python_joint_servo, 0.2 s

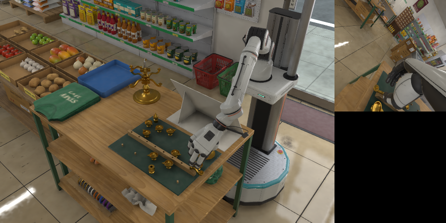R joints -19 50 70 -57 39 38, 838 168 940, 3 -27 -96, 100 0 3, 29, tips 22 41 177, 33 91 178, 9 92 178, -14 57 94, -30 56 85. Torso joints 585. Base. Camera 1700 793 2041, -57 -55 -61, -69 73 -1
arm.servo_j([-0.325, 0.877, 1.229, -0.989, 0.675, 0.658])
arm.gripper.move(0.029)
arm.move_thumb(0.022, 0.041, 0.177)
arm.move_index(0.033, 0.091, 0.178)
arm.move_middle(0.009, 0.092, 0.178)
arm.move_ring(-0.014, 0.057, 0.094)
arm.move_little(-0.030, 0.056, 0.085)
torso.move(0.585)
base.move(0.000, 0.000, 0.000)

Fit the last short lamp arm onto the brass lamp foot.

arm.servo_j([-0.323, 0.878, 1.235, -0.991, 0.659, 0.641])
arm.move_thumb(0.021, 0.041, 0.177)
arm.move_index(0.034, 0.091, 0.178)
